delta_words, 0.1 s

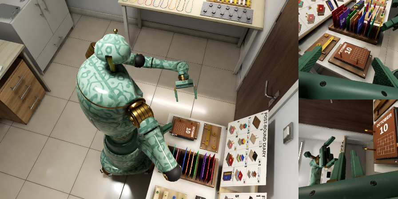R 108 1349 615, 79 15 60, 13 91 -40, 13. L 221 1321 795, 13 45 -89, -98 18 -5, 110. Base. Camera 1521, -1 86 51, 100 2 0

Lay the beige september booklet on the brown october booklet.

R right 11 up 26 near 34 tipnear 8 ccw 9 tipright 5 L right 0 B500500500
